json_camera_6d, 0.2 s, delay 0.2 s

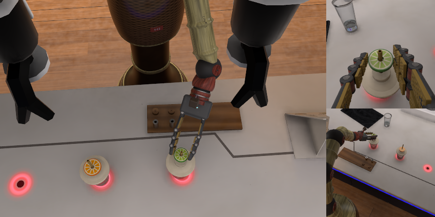R 62 137 987, -29 95 10, -93 -30 18, 47. Camera 2049, -2 -46 -89
{"arm": {"position": [0.062, 0.137, 0.987], "rotation": [-0.205, 0.038, -0.978, -0.934, -0.305, 0.184], "gripper": 0.047}}

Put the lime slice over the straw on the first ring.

{"arm": {"position": [0.063, 0.152, 1.013], "rotation": [-0.205, 0.038, -0.978, -0.935, -0.303, 0.184], "gripper": 0.046}}
